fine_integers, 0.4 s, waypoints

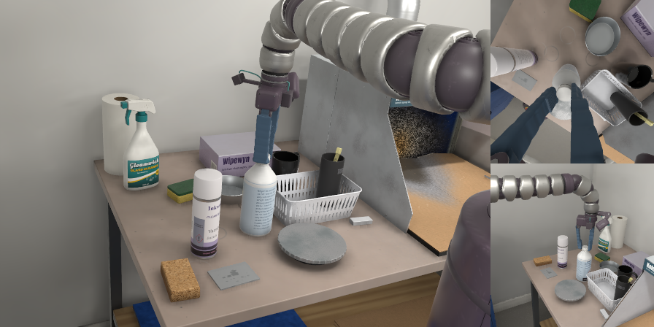R 722 63 212, 1 1 -100, 77 -64 0, 34. Camera -292 635 710, 81 -42 -41, -42 -90 9
72209,6252,21224,-28373,-13404,-246,3410

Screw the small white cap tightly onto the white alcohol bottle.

71812,5925,19963,-29171,-11699,-199,2449
